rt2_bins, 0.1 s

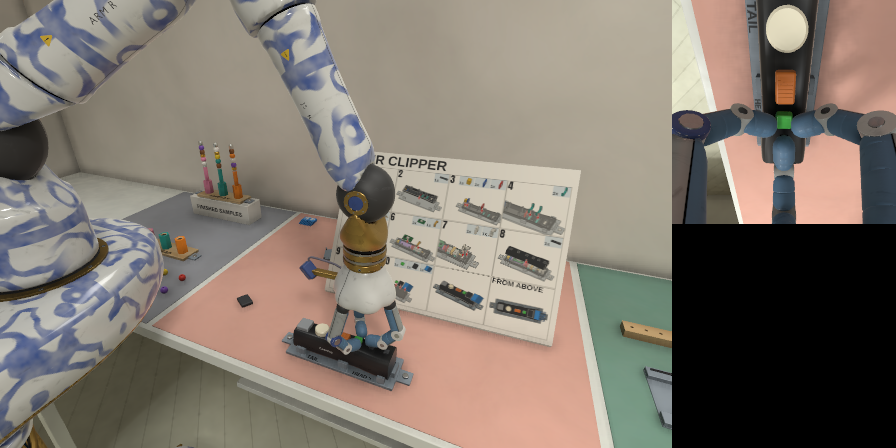R 263 -385 45, 0 0 -100, 88 -47 0, 12, tips 0 -15 133, 13 8 133, -9 5 130. Base. Camera -145 -545 467, 81 40 -44, 43 -90 -2

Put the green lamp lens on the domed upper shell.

0 128 128 128 128 128 128 255 128 126 129 129 130 129 128 128 128 128 128 128
